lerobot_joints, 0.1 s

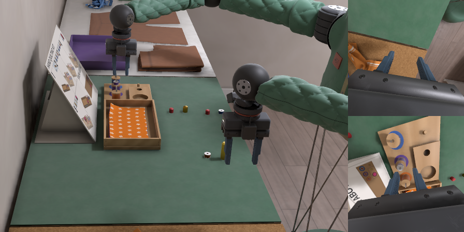R joints 93 54 -95 93 92 -88 -45, 840 -377 108, 0 0 -100, -99 12 0, 34. L joints 100 73 -92 118 -85 94 -52, 649 429 181, 0 0 -100, -99 11 0, 59. Torso joints 571. Camera 1134 1622 891, -22 -88 -43, -97 22 6
{"right_j1.pos": 93.5, "right_j2.pos": 54.2, "right_j3.pos": -94.6, "right_j4.pos": 92.7, "right_j5.pos": 91.6, "right_j6.pos": -87.7, "right_j7.pos": -44.7, "right_grip.pos": 31, "left_j1.pos": 99.5, "left_j2.pos": 73.5, "left_j3.pos": -92.3, "left_j4.pos": 117.6, "left_j5.pos": -84.7, "left_j6.pos": 94.3, "left_j7.pos": -52.1, "left_grip.pos": 54, "t1.pos": 570.9}

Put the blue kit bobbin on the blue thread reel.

{"right_j1.pos": 92.8, "right_j2.pos": 56.1, "right_j3.pos": -94.3, "right_j4.pos": 98.7, "right_j5.pos": 90.9, "right_j6.pos": -87.5, "right_j7.pos": -40.7, "right_grip.pos": 31, "left_j1.pos": 98.8, "left_j2.pos": 73.5, "left_j3.pos": -92.7, "left_j4.pos": 117.8, "left_j5.pos": -85.4, "left_j6.pos": 93.4, "left_j7.pos": -52.1, "left_grip.pos": 54, "t1.pos": 581.3}
